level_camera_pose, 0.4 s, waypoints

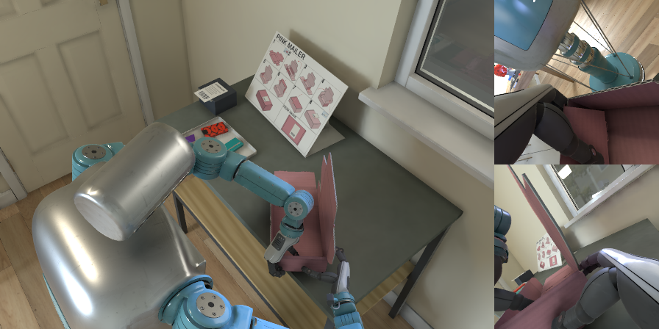R 200 1123 656, -66 22 72, 71 -11 69, 89, tips 15 -4 124, 21 101 125, 4 98 125. L 100 1139 634, 28 96 -8, 77 -17 62, 47, tips 18 6 125, 22 -55 126, 4 -57 125. Base. Camera 1173, 0 74 67, 100 0 0
R550781414434522572571489569089t500500500i500500500m500500500 L525785409528596492577483562047t500500500i500500500m500500500 B500500500

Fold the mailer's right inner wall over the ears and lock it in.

R550781414433523571571489570085i500491502 L525785409528596492577482562057t500498500i498488501m500486500
